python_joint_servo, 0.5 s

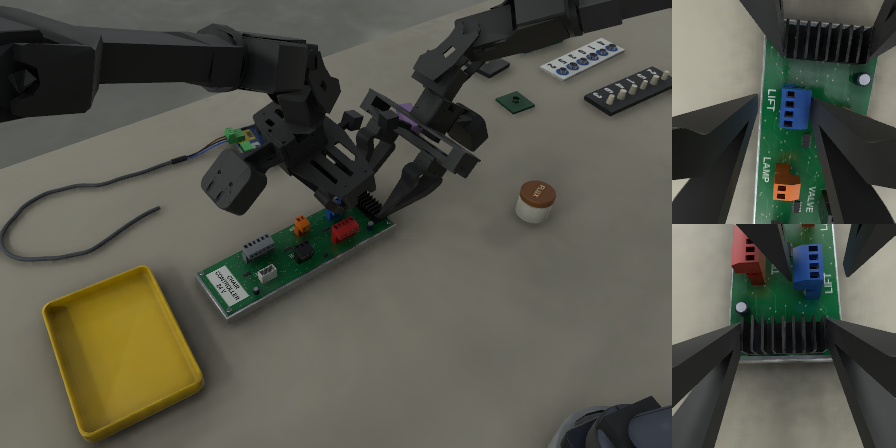R joints 49 41 75 46 49 97, 355 44 28, -19 62 -76, 96 27 -1, 44. L joints 49 23 96 7 47 151, 362 93 38, 10 -24 -97, -96 -27 -3, 29. Camera -86 276 506, 64 -27 -72, -38 -92 1
right.servo_j([0.860, 0.713, 1.316, 0.807, 0.862, 1.695])
right.gripper.move(0.044)
left.servo_j([0.860, 0.398, 1.683, 0.116, 0.816, 2.630])
left.gripper.move(0.029)

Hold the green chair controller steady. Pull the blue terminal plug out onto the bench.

right.gripper.move(0.034)
left.servo_j([0.869, 0.399, 1.682, 0.112, 0.837, 2.636])
left.gripper.move(0.005)
